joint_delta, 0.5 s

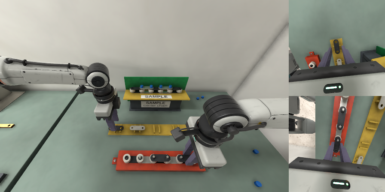R joints 95 42 -100 134 -92 82 -5, 305 -137 52, 0 0 -100, 99 10 0, 23. L joints 103 43 -109 113 95 -77 -17, 415 176 54, 0 0 -100, 100 10 0, 42. Torso joints 309. Base. Camera 153 9 484, 73 8 -68, 11 -99 0

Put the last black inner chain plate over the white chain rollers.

R499500499500498499500515 L467495487495465526507500 B500500500
